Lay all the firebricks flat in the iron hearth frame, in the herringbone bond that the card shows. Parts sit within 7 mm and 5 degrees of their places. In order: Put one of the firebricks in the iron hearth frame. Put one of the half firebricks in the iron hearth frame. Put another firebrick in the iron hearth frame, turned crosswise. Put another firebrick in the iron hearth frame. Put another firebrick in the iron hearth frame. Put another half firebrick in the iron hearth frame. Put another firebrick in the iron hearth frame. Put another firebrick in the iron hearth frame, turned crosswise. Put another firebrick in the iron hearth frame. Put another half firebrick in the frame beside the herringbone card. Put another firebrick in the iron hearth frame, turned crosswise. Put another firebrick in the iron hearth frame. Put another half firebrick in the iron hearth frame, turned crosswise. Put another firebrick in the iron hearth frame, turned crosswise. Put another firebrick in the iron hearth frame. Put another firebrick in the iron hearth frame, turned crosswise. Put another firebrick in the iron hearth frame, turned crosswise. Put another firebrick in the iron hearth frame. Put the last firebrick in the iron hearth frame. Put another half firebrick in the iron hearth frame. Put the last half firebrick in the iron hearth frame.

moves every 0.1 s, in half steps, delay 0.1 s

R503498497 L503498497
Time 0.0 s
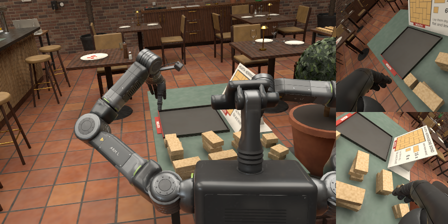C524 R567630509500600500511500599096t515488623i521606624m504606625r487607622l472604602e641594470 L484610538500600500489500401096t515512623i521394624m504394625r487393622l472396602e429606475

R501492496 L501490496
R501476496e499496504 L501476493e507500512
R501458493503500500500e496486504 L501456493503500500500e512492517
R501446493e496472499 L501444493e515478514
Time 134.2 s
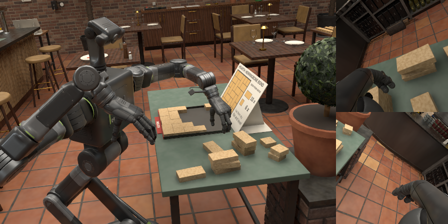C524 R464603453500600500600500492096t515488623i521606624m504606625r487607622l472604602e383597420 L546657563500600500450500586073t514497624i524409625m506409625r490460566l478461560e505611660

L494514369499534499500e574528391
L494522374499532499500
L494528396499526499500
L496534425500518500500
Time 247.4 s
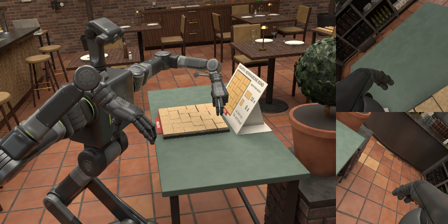C524 R464603453500600500600500492096t515488623i521606624m504606625r487607622l472604602e383597420 L549654616501600503489497599090t515506625i524401625m506401625r490460566l479461560e484603675

L439438468
L455468475
L474490484
L490500493
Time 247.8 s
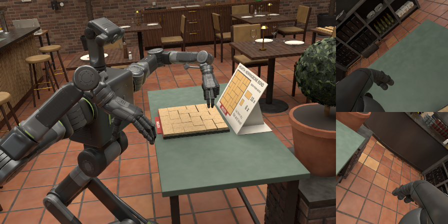C524 R464603453500600500600500492096t515488623i521606624m504606625r487607622l472604602e383597420 L538643610501600500489500599090t515506625i524401625m506401625r490460566l479461560e476599678

hold
hold
hold
hold
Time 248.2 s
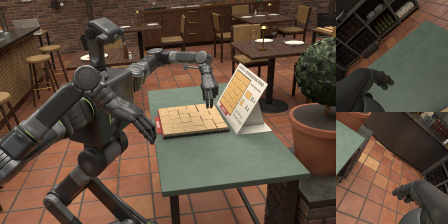C524 R464603453500600500600500492096t515488623i521606624m504606625r487607622l472604602e383597420 L538643610500600500489500599090t515506625i524401625m506401625r490460566l479461560e475599679

hold
hold
hold
hold
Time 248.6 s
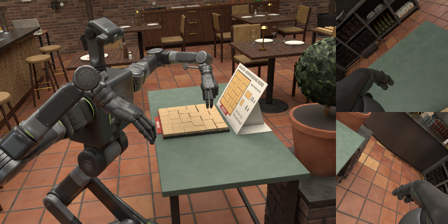C524 R464603453500600500600500492096t515488623i521606624m504606625r487607622l472604602e383597420 L538643610500600500489500599090t515506625i524401625m506401625r490460566l479461560e475599678

hold
hold
hold
hold
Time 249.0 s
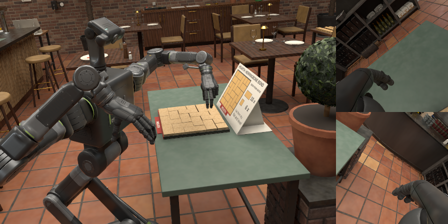C524 R464603453500600500600500492096t515488623i521606624m504606625r487607622l472604602e383597420 L538643610500600500489500599090t515506625i524401625m506401625r490460566l479461560e475599678

done
